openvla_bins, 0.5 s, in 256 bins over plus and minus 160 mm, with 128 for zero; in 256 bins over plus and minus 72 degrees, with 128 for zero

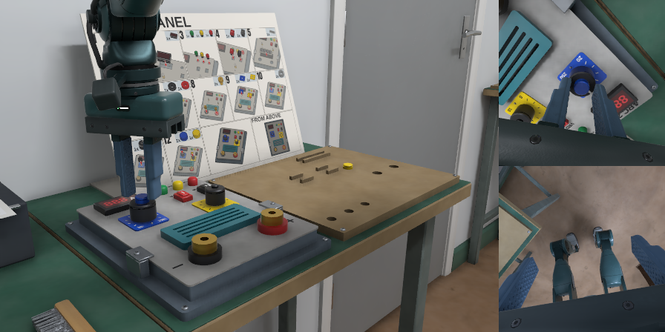R 527 -258 795, 1 95 30, 99 -5 14, 110. L -138 27 602, 1 95 30, -95 -8 29, 26. Base. Camera 269, -1 -95 -30

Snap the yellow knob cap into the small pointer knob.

128 128 128 128 128 128 255 133 119 130 128 128 128 70 128 128 128
